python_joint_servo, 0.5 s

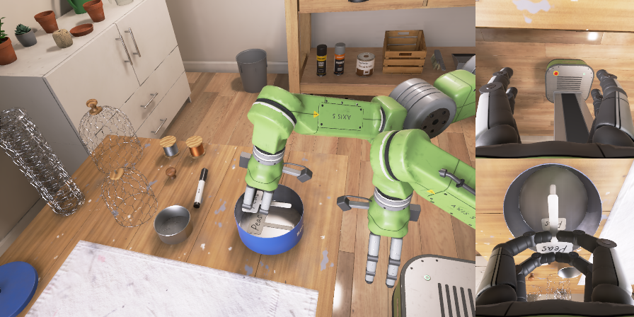R joints -33 41 34 40 126 130 74, 618 117 92, 22 0 -98, -1 100 0, 5, tips 18 -11 131, 18 10 131, -18 6 129, -18 -6 129. L joints -11 -55 94 78 108 161 -151, 361 145 37, 0 0 -100, 0 -100 0, 126, tips 18 74 147, 18 -74 147, -18 -74 147, -18 74 147. Torso joints 559. Camera 436 575 672, 31 -68 -67, -94 -29 -15
right.servo_j([-0.579, 0.708, 0.591, 0.693, 2.200, 2.262, 1.287])
right.gripper.move(0.005)
right.move_thumb(0.018, -0.011, 0.131)
right.move_index(0.018, 0.010, 0.131)
right.move_middle(-0.018, 0.006, 0.129)
right.move_ring(-0.018, -0.006, 0.129)
left.servo_j([-0.191, -0.956, 1.637, 1.369, 1.887, 2.817, -2.635])
left.gripper.move(0.126)
left.move_thumb(0.018, 0.074, 0.147)
left.move_index(0.018, -0.074, 0.147)
left.move_middle(-0.018, -0.074, 0.147)
left.move_ring(-0.018, 0.074, 0.147)
torso.move(0.559)

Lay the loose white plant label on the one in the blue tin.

right.servo_j([-0.574, 0.686, 0.462, 0.736, 2.307, 2.092, 1.397])
right.gripper.move(0.000)
right.move_thumb(0.018, -0.007, 0.129)
right.move_index(0.018, 0.004, 0.128)
right.move_middle(-0.018, 0.004, 0.128)
right.move_ring(-0.018, -0.004, 0.128)
